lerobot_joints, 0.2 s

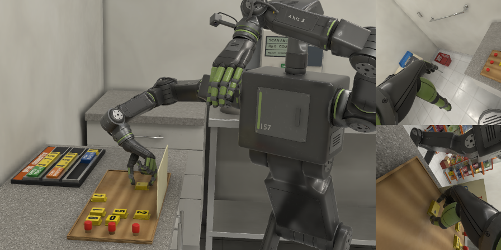R joints 118 113 -129 110 118 -85 -133, 236 -407 31, 33 21 -92, -53 85 1, 27, tips 15 18 124, 15 76 125, 7 44 74, -10 40 66, -21 39 59. L joints 128 16 -83 95 91 -98 79, 427 -9 402, 0 0 -100, -100 0 0, 96, tips 15 12 123, 21 -106 124, 4 -106 125, -13 -107 122, -28 -104 102. Torso joints 441. Base. Camera 1494 594 671, -80 -53 -27, -56 83 3
{"right_j1.pos": 117.5, "right_j2.pos": 113.0, "right_j3.pos": -129.3, "right_j4.pos": 110.1, "right_j5.pos": 118.4, "right_j6.pos": -85.1, "right_j7.pos": -133.2, "right_grip.pos": 28, "right_thumb_x.pos": 15.5, "right_thumb_y.pos": 18.1, "right_thumb_z.pos": 124.3, "right_index_x.pos": 15.2, "right_index_y.pos": 75.7, "right_index_z.pos": 125.0, "right_middle_x.pos": 6.7, "right_middle_y.pos": 43.8, "right_middle_z.pos": 73.7, "right_ring_x.pos": -9.9, "right_ring_y.pos": 40.1, "right_ring_z.pos": 65.8, "right_little_x.pos": -21.1, "right_little_y.pos": 39.0, "right_little_z.pos": 59.4, "left_j1.pos": 127.7, "left_j2.pos": 16.4, "left_j3.pos": -82.6, "left_j4.pos": 94.8, "left_j5.pos": 91.4, "left_j6.pos": -97.5, "left_j7.pos": 78.7, "left_grip.pos": 100, "left_thumb_x.pos": 15.1, "left_thumb_y.pos": 12.0, "left_thumb_z.pos": 123.1, "left_index_x.pos": 21.1, "left_index_y.pos": -105.7, "left_index_z.pos": 124.2, "left_middle_x.pos": 4.0, "left_middle_y.pos": -106.2, "left_middle_z.pos": 125.3, "left_ring_x.pos": -12.5, "left_ring_y.pos": -106.9, "left_ring_z.pos": 121.5, "left_little_x.pos": -28.1, "left_little_y.pos": -104.4, "left_little_z.pos": 102.2, "t1.pos": 441.0, "forward.pos": 0.0, "left.pos": 0.0, "turn_left.pos": 0.0}

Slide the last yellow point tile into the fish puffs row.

{"right_j1.pos": 117.4, "right_j2.pos": 112.8, "right_j3.pos": -130.1, "right_j4.pos": 109.8, "right_j5.pos": 118.3, "right_j6.pos": -84.3, "right_j7.pos": -133.8, "right_grip.pos": 21, "right_thumb_x.pos": 15.5, "right_thumb_y.pos": 23.1, "right_thumb_z.pos": 124.3, "right_index_x.pos": 15.3, "right_index_y.pos": 71.7, "right_index_z.pos": 125.0, "right_middle_x.pos": 6.7, "right_middle_y.pos": 43.6, "right_middle_z.pos": 73.0, "right_ring_x.pos": -10.0, "right_ring_y.pos": 40.4, "right_ring_z.pos": 65.6, "right_little_x.pos": -20.7, "right_little_y.pos": 39.1, "right_little_z.pos": 59.3, "left_j1.pos": 127.7, "left_j2.pos": 16.4, "left_j3.pos": -82.6, "left_j4.pos": 94.9, "left_j5.pos": 91.4, "left_j6.pos": -97.5, "left_j7.pos": 78.6, "left_grip.pos": 100, "left_thumb_x.pos": 15.1, "left_thumb_y.pos": 12.0, "left_thumb_z.pos": 123.1, "left_index_x.pos": 21.1, "left_index_y.pos": -105.7, "left_index_z.pos": 124.2, "left_middle_x.pos": 4.0, "left_middle_y.pos": -106.2, "left_middle_z.pos": 125.3, "left_ring_x.pos": -12.5, "left_ring_y.pos": -106.9, "left_ring_z.pos": 121.5, "left_little_x.pos": -28.1, "left_little_y.pos": -104.4, "left_little_z.pos": 102.2, "t1.pos": 441.0, "forward.pos": 0.0, "left.pos": 0.0, "turn_left.pos": 0.0}
